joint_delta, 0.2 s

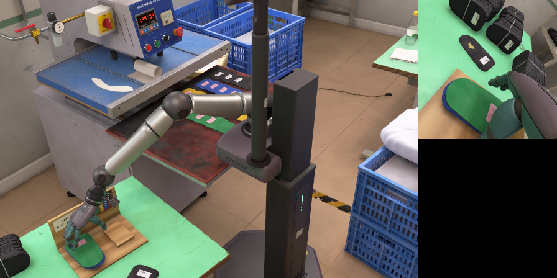R joints -72 71 -6 54 38 22 -45, 268 699 84, 0 1 -100, 7 100 1, 96, tips 15 -18 120, 20 107 124, 4 112 122, -13 112 119, -28 110 98. Torso joints 723. Base. Camera -865 1188 1296, 58 -57 -58, -72 -69 -5

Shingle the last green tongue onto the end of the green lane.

R495586493390495513522500t500499500i501505498r500500500l500500500 B500500500
